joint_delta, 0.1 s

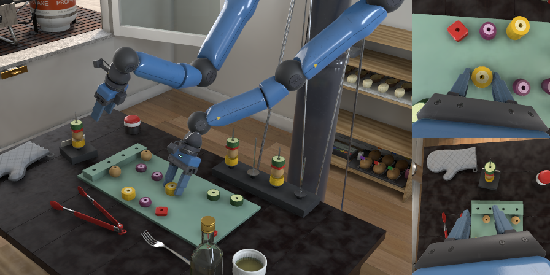R joints 19 31 87 -27 -106 -119, 570 -488 239, 0 -47 -88, -100 0 0, 50. L joints -49 42 28 -18 -46 -141, 546 -238 28, 44 -16 -88, -34 -94 0, 49. Torso joints 710. Base. Camera 1734 533 993, -77 -42 -48, -49 87 2

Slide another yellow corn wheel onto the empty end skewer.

R500500499500500500500 L499499503500498500496 B500500500
